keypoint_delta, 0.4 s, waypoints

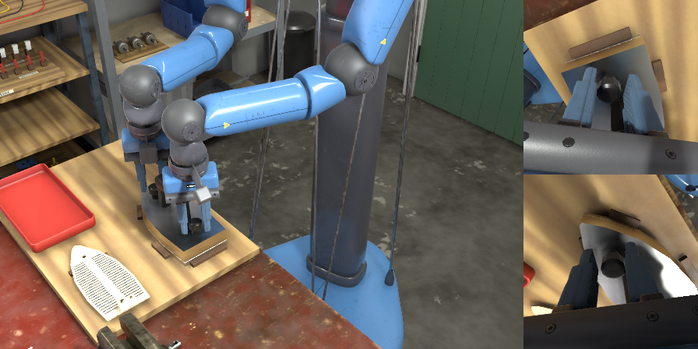R -229 758 1008, 0 100 0, 99 0 16, 31. L -133 759 881, 1 100 0, -99 1 -17, 31. Base. Camera 1623, -1 59 81, 100 1 0

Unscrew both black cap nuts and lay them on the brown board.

R501500501515500504484500495 L501500499513500505482501496 B500500500
